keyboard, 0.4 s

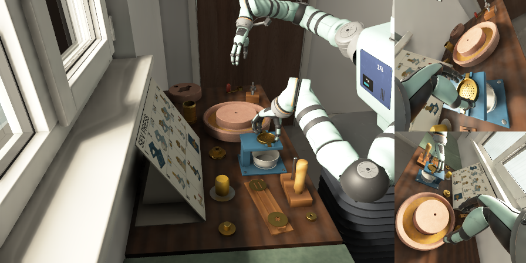R 145 408 1198, 0 100 0, -54 0 -84, 66, tips 13 0 105, 18 79 106, 4 78 106. L 194 543 865, 0 100 1, 67 0 -74, 55, tips 13 -6 105, 18 -73 106, 4 -74 105. Base. Camera 661, -3 52 86, 100 5 0

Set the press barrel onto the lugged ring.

R> a12 f8 s1 e2 L> r14 s2 z3
